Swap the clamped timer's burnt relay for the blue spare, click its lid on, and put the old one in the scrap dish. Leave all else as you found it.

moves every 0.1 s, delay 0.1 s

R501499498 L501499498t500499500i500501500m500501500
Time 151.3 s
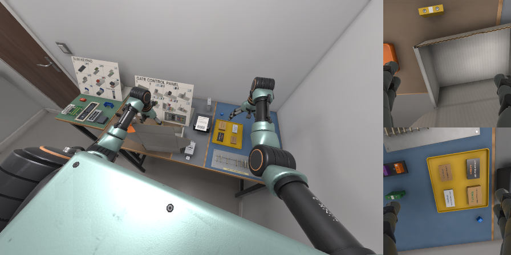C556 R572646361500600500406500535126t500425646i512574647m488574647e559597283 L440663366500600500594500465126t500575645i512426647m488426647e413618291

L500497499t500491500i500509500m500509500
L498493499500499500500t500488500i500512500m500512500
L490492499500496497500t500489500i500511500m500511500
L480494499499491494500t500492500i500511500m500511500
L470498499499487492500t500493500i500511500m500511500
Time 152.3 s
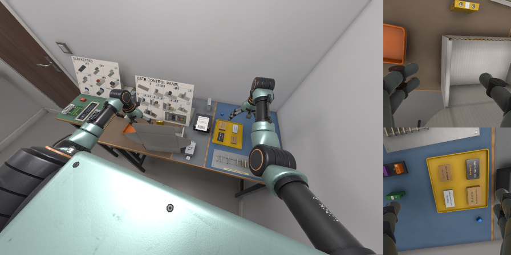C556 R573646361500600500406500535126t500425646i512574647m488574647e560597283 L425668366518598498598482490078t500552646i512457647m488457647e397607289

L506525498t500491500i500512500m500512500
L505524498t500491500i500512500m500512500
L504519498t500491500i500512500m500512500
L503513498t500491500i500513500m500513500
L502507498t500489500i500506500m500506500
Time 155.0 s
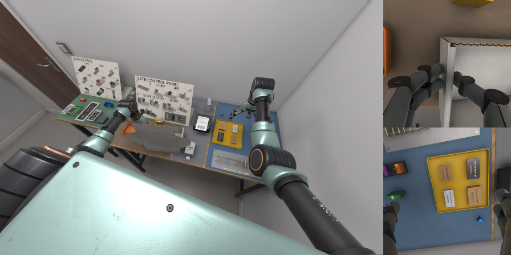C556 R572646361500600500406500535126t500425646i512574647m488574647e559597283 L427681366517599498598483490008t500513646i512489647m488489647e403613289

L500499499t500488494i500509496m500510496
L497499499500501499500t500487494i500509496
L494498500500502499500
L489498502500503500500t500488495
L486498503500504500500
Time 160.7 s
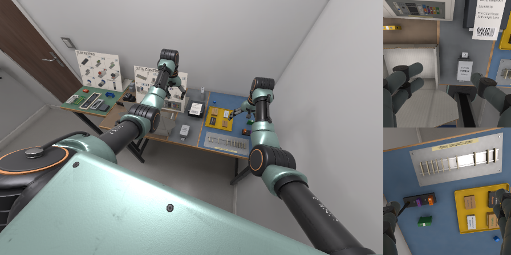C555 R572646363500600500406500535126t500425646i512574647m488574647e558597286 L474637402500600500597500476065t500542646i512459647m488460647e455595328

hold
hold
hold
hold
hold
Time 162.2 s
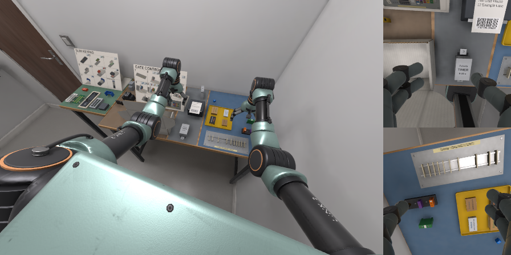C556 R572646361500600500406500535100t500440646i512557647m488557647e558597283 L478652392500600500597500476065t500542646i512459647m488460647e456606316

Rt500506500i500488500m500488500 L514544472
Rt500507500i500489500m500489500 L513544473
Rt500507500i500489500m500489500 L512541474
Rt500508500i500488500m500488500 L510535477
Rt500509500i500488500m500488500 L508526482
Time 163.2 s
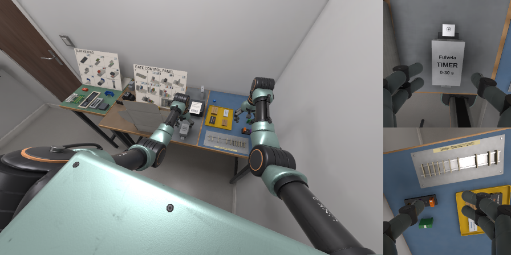C556 R572646361500600500406500535045t500462646i512525647m488525647e558597283 L486680376500600500597500476065t500542646i512459647m488460647e459619300

Rt500512500
Rt500504499i500496499m500496499
R500498497t500513496i500489497m500489497
R500498496t500503499i500498499m500498499
Rt500511497i500493498m500493498
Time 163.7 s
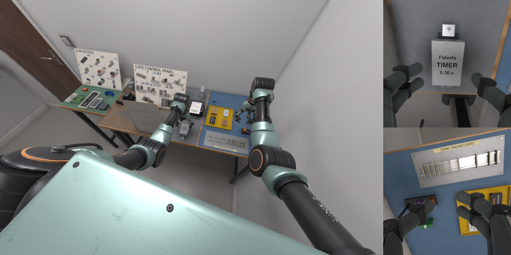C556 R572646361500600500406500535021t500478644i512516645m488516645e558598282 L486680376500600500597500476065t500542646i512459647m488460647e459619300

Rt500499502i500505502m500505502
hold
hold
Ri500503500m500503500 L500505500
L500514501500499500500
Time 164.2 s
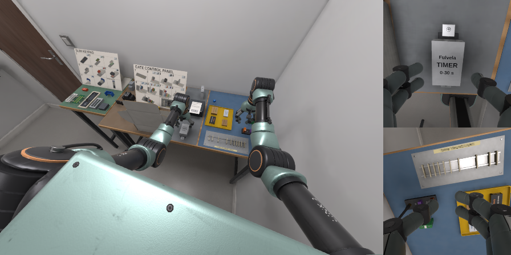C556 R572646361500600500406500535023t500479646i512520647m488520647e558598282 L486680376500600500597500476065t500542646i512459647m488460647e459619300

L500522501
L501526500t500496500i500504500m500504500
L501522499t500488500i500512500m500512500
L500514499t500488500i500512500m500512500
L500506498t500496499i500503499m500503499
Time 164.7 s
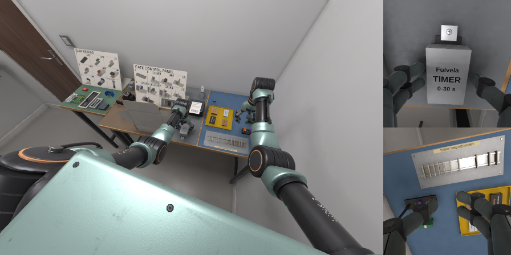C556 R572646361500600500406500535025t500479646i512521646m488521646e558598282 L486692377500600500597500477052t500535646i512465647m488466647e460617303

Lt500486497i500510498m500510498
Lt500474491i500519495m500520495
R500499499 Lt500467488i500525493m500526493
L499500498i500525493
L499499498t500467487i500527492m500528492
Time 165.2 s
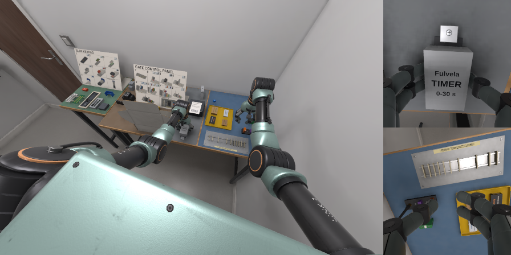C556 R572646361500600500406500535025t500479646i512521646m488521646e558598283 L486693377500600500597500477048t500532645i512467646m488467646e460617303

L499496498t500468488
L499488498
L500480498
L500476498
L500478498
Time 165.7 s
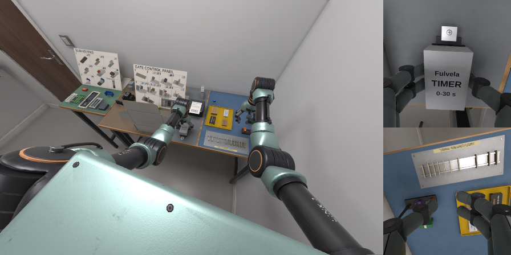C556 R572646360500600500406500535025t500479646i512521646m488521646e558598282 L486686376500600500597500477047t500532645i512468646m488468646e460618301

L500486499
hold
hold
hold
L508498496
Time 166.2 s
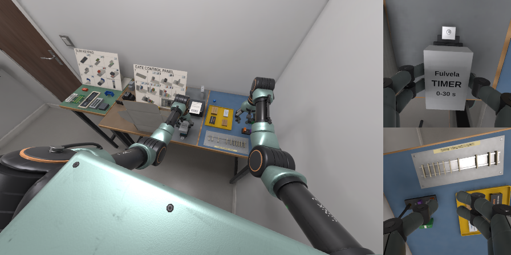C556 R572646361500600500406500535025t500479646i512521646m488521646e558598282 L486683377500600500597500477047t500532645i512468646m488468646e460618301

L518498494
L533499491
L543501489
L540507490
L530515492
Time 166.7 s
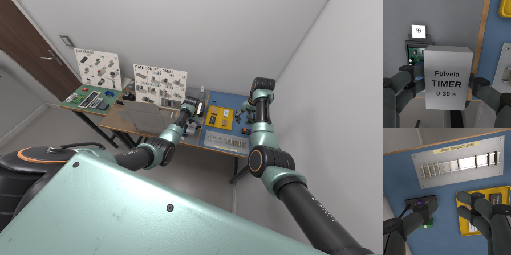C556 R572646361500600500406500535025t500479646i512521646m488521646e558598282 L505686373500600500597500477047t500532645i512468646m488468646e470615301

L515520495
L503520497t500475492i500520495m500521495
L499514498t500491498i500507499m500507499
L499507499t500501500i500499500m500499500
L500502499t500502500i500498500m500498500
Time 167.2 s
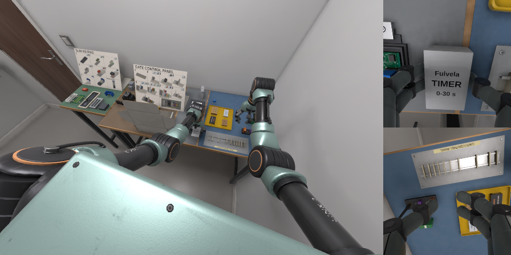C556 R572646360500600500406500535025t500479646i512521646m488521646e558598282 L507694372500600500597500477050t500534645i512467646m488467646e473612303

Lt500503500i500497500m500497500
Lt500503500i500496500m500496500
Lt500507500i500493500m500493500
Li500495500m500495500
L499497498
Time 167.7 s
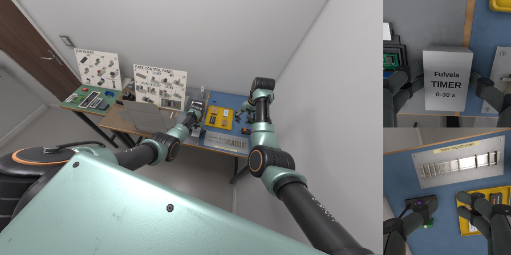C556 R572646361500600500406500535025t500479646i512521646m488521646e558598282 L507694372500600500597500477063t500540645i512460646m488460646e473612303

L499491498
L499485498
L498478499
L495474500t500495500i500504500m500504500
L489479501t500488500i500512500m500512500
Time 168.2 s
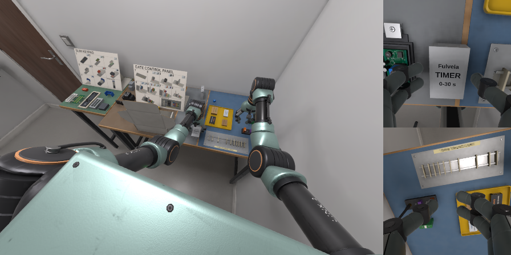C556 R572646361500600500406500535025t500479646i512521646m488521646e558598282 L506684373500600500597500477061t500540645i512461646m488461646e472615301

L483489502i500512500m500512500
L480496503t500488500i500512500m500512500
L478499504t500489500i500512500m500512500
L477500504t500497500i500502500m500503500
L478501504t500487496i500510497m500511497
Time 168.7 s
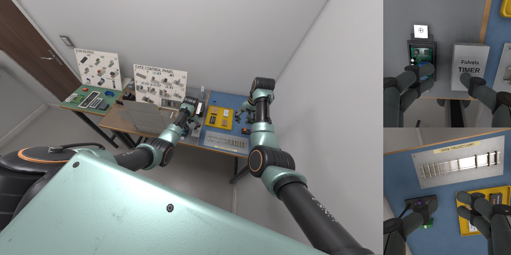C556 R572646361500600500406500535025t500479646i512521646m488521646e558598282 L494683375500600500597500477031t500525645i512476646m488476647e466617300

L479501503t500498500i500501500m500501500
L480500503t500489497i500509498m500509498
L485499502t500502502i500500501m500500501
L491499501t500494499i500505499m500505499
Lt500486494i500511496m500512496
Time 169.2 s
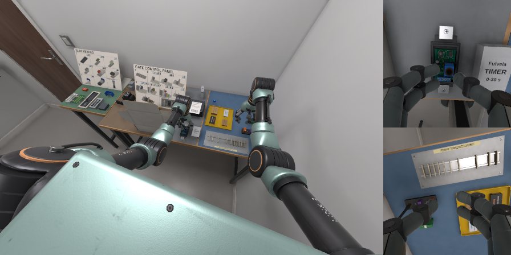C556 R572646361500600500406500535025t500479646i512521646m488521646e558598282 L487684377500600500597500477016t500516643i512483645m488483645e460618301

Lt500504501i500498501m500498501
L500499498t500508503
hold
L500500498
L502502498
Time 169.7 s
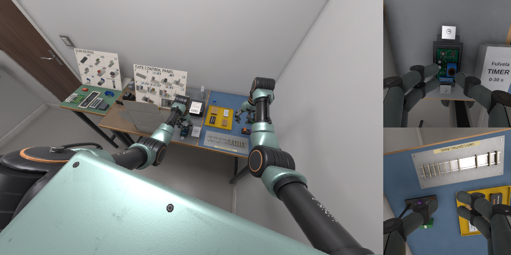C556 R572646361500600500406500535025t500479646i512521646m488521646e558598282 L486684377500600500597500477022t500520645i512480646m488481646e460618301

L504506497
L504511496
L504513496t500496500i500503500m500504500
L502511497i500504500
L501506498t500496500m500505500
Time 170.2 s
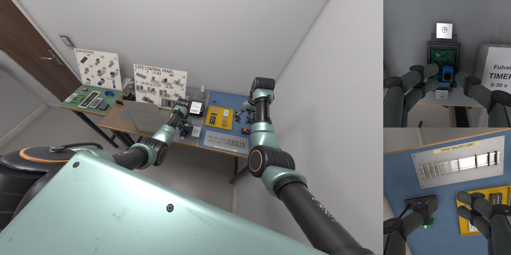C556 R572646361500600500406500535025t500479646i512521646m488521646e558598282 L488690375500600500597500477018t500518645i512482646m488483646e461618301

L500502499t500496500i500504500m500505500
L500500499t500496500i500504500m500505500
Lt500496500m500502500
Lt500501500i500504500m500499500
Lt500494498i500504499m500506498
L500497499t500482491i500513494m500516493
L500495499t500472485i500520491m500523490
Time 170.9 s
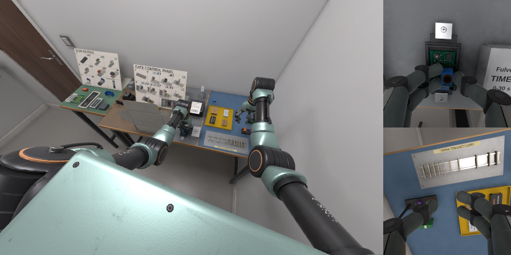C556 R572646361500600500406500535025t500479646i512521646m488521646e558598282 L488691376500600500597500477011t500515645i512486646m488487647e461618302

L500493499t500476487i500517492m500519491
L500491499t500474485i500518491m500521490
L500494497t500472484i500521490m500523489
R501499497 L500495498
R505501496500502500500 L500493499
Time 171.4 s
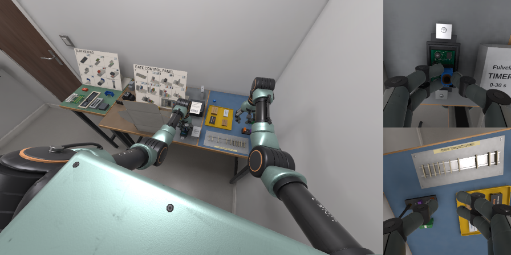C556 R572646361500600500406500535025t500479646i512521646m488521646e558598282 L488689376500600500597500477008t500513645i512487646m488488646e461618301

R512503492500504500500 L500488500
R522506486500508500500 L498481502
R532509480500512500500 L494474507
R540511476500514500500 L490469516
R543512474500516500500 L485467524
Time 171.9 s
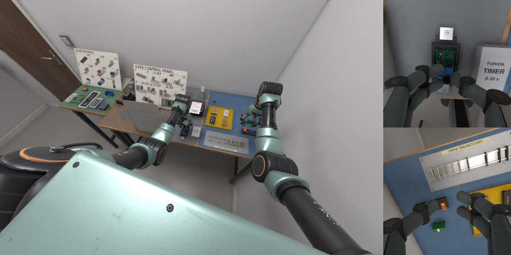C556 R583649354500600500412500548025t500479646i512521646m488521646e565604277 L486679378500600500597500477008t500513645i512487646m488488646e459616304

R546513473500517500500 L481466531
R544513474500516500500 L479468534
R541512475500515500500 L480470533
R534510479500513500500 L483475526
R526506484500510500500 L487480519
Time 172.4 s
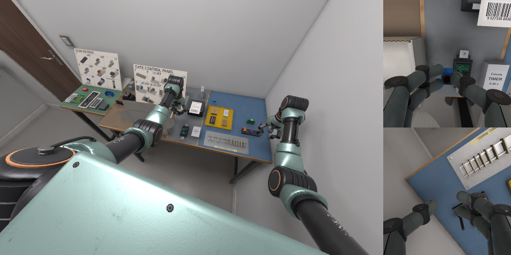C556 R607657341500600500430500572025t500479646i512521646m488521646e579610266 L476663395500600500597500477008t500513645i512487646m488488646e455603319

R516503489500506500500 L491487511
R506501494 L496494504
hold
hold
hold
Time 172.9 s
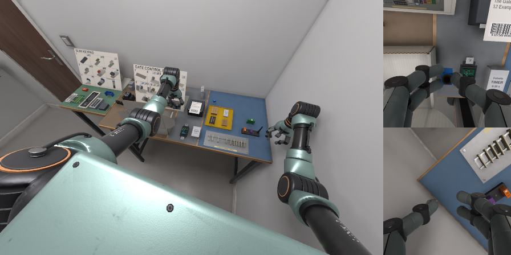C556 R613658337500600500436500577025t500479646i512521646m488521646e582611264 L473659400500600500597500477008t500513645i512487646m488488646e455599322

hold
R500499499
hold
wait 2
B502500502
B507500508
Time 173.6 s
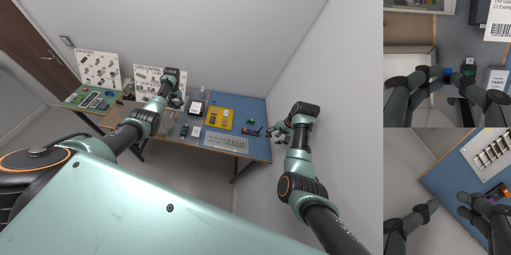C556 R613658338500600500436500577025t500479646i512521646m488521646e582611265 L473659401500600500597500477008t500513645i512487646m488488646e455599323

L500499498 B515500517
B524500527
B532500536
B538500542
B544500549
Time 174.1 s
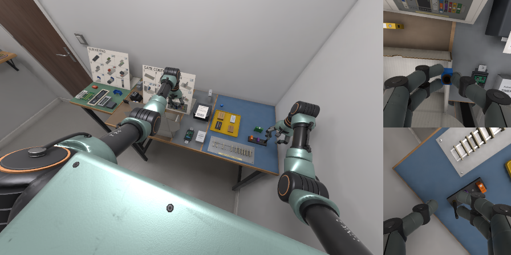C556 R613659339500600500436500577025t500479646i512521646m488521646e582610266 L474659401500600500597500477008t500513645i512487646m488488646e455599324

B548500554
B551501558
B554502561
B554502562
B554501562
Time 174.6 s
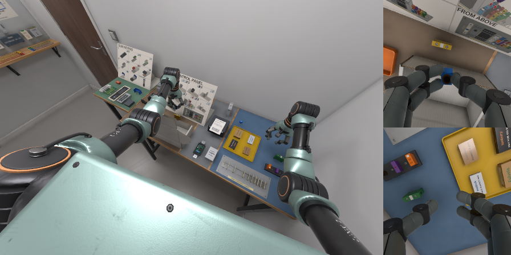C556 R613659338500600500436500577025t500479646i512521646m488521646e582611265 L473659400500600500597500477008t500513645i512487646m488488646e455599322

L498499499 B553501560
B551501557
B548501554
B541501547
B536501541
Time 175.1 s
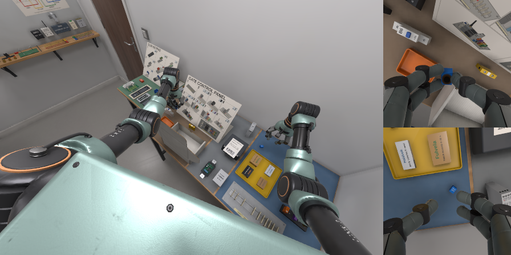C556 R613659337500600499436500577025t500479646i512521646m488521646e581611260 L473659400500600500597500477008t500513645i512487646m488488646e455599320

B528500532
B521500524
R500498496501501500500 B513500515
hold
hold
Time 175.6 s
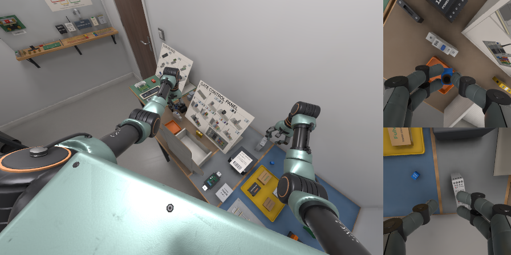C556 R613658337500600500436500577025t500479646i512521646m488521646e582611263 L473659399500600500597500477008t500513645i512487646m488488646e454600320

hold
hold
Lt500473485i500522489m500524488
hold
hold
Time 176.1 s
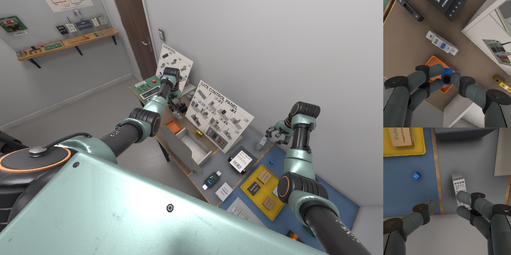C556 R613659338500600500437500577025t500479646i512521646m488521646e582611264 L473659400500600500597500477008t500513645i512488646m488488646e455599322

hold
hold
hold
R502504494
R505510489500499500500
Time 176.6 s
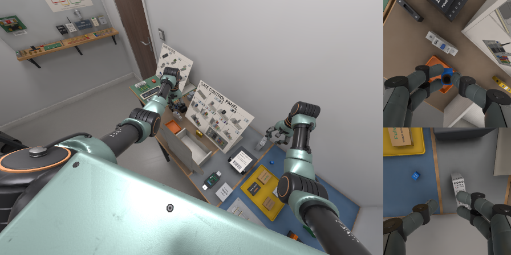C556 R613659337500600500437500577025t500479646i512521646m488521646e582612264 L473659400500600500597500477008t500513645i512488646m488488646e455599322

R510519481
R514527473500498500500
R516531468500498500500
R516529470501498500500
R511522477
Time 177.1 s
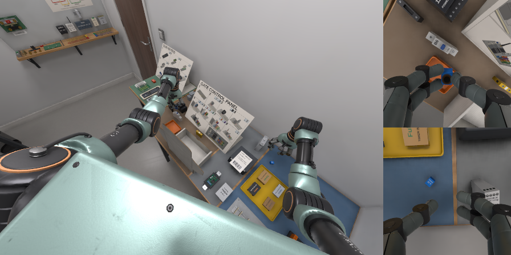C556 R620673324500600500434500575025t500479646i512521646m488521646e586618251 L473659400500600500597500477008t500513645i512488646m488488646e455599322

R506514486500499500500
R503506493
hold
hold
hold
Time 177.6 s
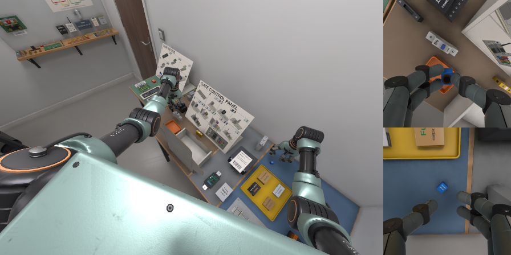C556 R623677320500600500433500574025t500479646i512521646m488521646e588619248 L473659400500600500597500477008t500513645i512488646m488488646e455599322

hold
hold
R499499499
R498499500
hold
hold
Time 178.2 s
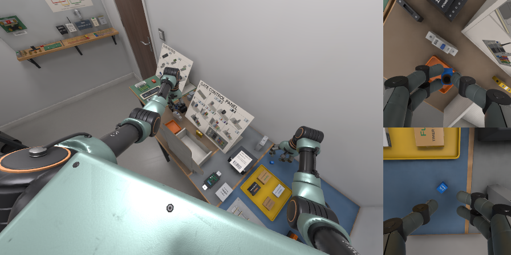C556 R622677320500600500433500575025t500479646i512521646m488521646e587619248 L473659400500600500597500477008t500513645i512488646m488488646e455599322

hold
R500500498500506500500
R501502497500515500500
R501505496500526500500
R501508495500535500500
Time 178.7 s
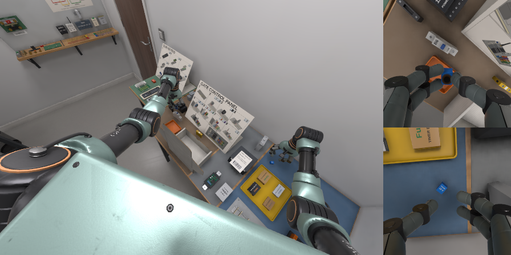C556 R623679320500600500451500587025t500479646i512521646m488521646e587619248 L473659400500600500597500477008t500513645i512488646m488488646e455599322

R502509494500538500500
R502511494500538499500
R501516495500529499500
R500519497501518500500
R500517498501509500500
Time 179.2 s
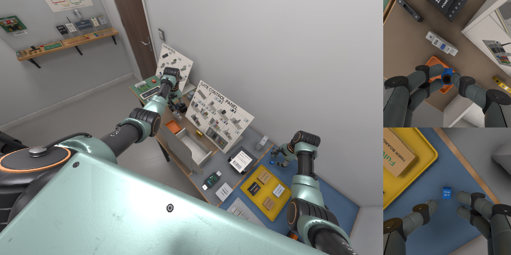C556 R623686318500600500504500600025t500479646i512521646m488521646e587620247 L473659400500600500597500477008t500513645i512488646m488488646e455599322

R499512499
R499506499
hold
R500499498500500500500
R500498499
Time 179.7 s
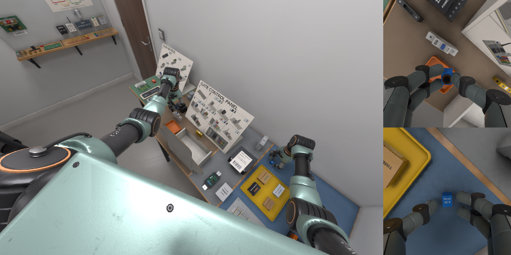C556 R624691318500600500509500600025t500479646i512521646m488521646e587620247 L473659400500600500597500477008t500513645i512488646m488488646e455599322

hold
hold
hold
R499502499
R499505499500501500500t500505500i500496500m500496500
R499507499i500495500m500495500
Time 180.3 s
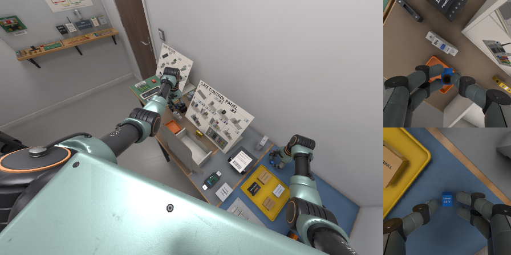C556 R623692318500600500510500600025t500479646i512521646m488521646e587620248 L473659400500600500597500477008t500513645i512488646m488488646e455599322

R499507499500501500500t500505500
R499504499t500504500i500495500m500495500
Rt500504498i500497499m500497499
Rt500512495i500491497m500491497
Rt500517492i500488495m500488495
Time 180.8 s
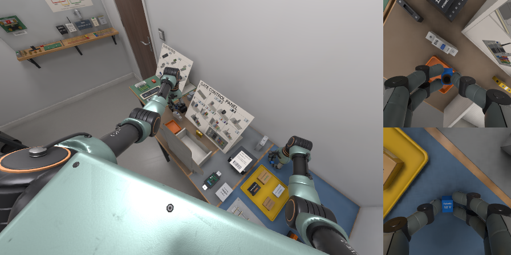C556 R623694318500600500511500599012t500485645i512515646m488515646e586619248 L473659400500600500597500477008t500513645i512488646m488488646e455599322

R500498498t500517493i500487495m500487495
R500494498 Lt500474486i500522488
R499487499t500513495i500489496m500489496
R498478500500502500500t500509496i500492497m500492497
R496471501500506500500t500508496
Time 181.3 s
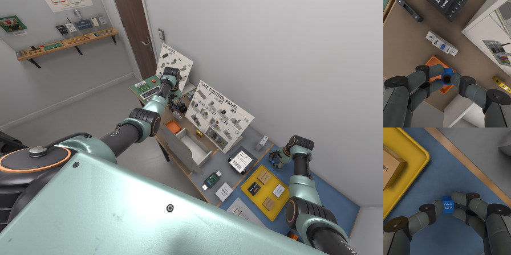C556 R623689318500600500512500599009t500488645i512514646m488514646e587620247 L473659400500600500597500477008t500513645i512488645m488488646e455599322

R491468505500515500500t500508497m500493498
R486470509500526500500
R481474513500535500500i500493498
R477476515500541500500t500509496
R474477516500545501500
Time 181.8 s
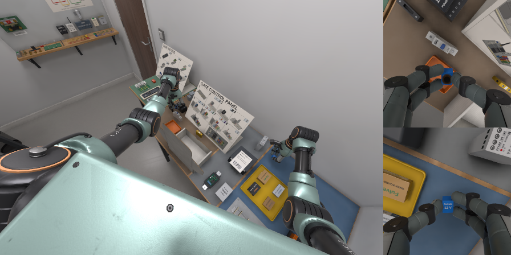C556 R616675323500600500553500585010t500487645i512514646m488514646e582620250 L473659400500600500597500477008t500513645i512488645m488488646e455599322

R475478516500547501500i500492497m500492497
R476478516500546500500t500509496
R475477516500546500500t500510496i500491497m500491497
R476478515500543500500 L500498498
R479481513500538500500 L501498498
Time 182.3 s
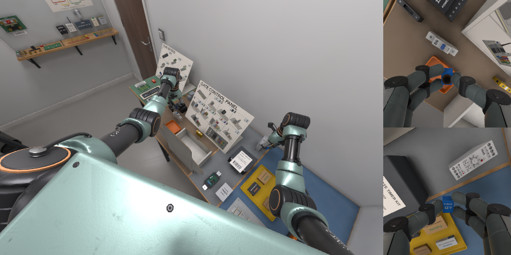C556 R603664332500600500599500515010t500487645i512514646m488514646e574618259 L473659400500600500597500477008t500513645i512488645m488488646e455599322

R485486509500528500500
R491491506500518500500 L501498498500501500500
R496496502500509501500t500507498i500493498m500494498
Rt500505498i500495498m500495498 L501498498
R500499498500500500500
